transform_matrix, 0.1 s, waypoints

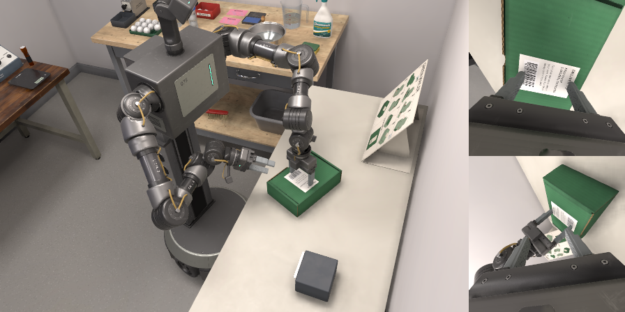R 478 -49 176, 78 49 -38, -49 11 -87, 70. L 567 41 92, 2 -1 -100, 98 -21 2, 85. Base. Camera 1085 -848 1292, -48 50 -72, 79 61 -11
right matrix: 0.381 -0.490 0.784 0.478 -0.866 0.107 0.488 -0.049 -0.323 -0.865 -0.384 0.176; gripper: 0.070
left matrix: 0.212 0.977 0.022 0.567 0.977 -0.212 -0.006 0.041 -0.002 0.023 -1.000 0.092; gripper: 0.085
base: 0.000 0.000 0.000

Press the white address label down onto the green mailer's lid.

right matrix: 0.388 -0.496 0.777 0.477 -0.862 0.102 0.496 -0.048 -0.325 -0.862 -0.388 0.176
left matrix: 0.213 0.977 0.023 0.566 0.977 -0.213 -0.006 0.059 -0.001 0.024 -1.000 0.133
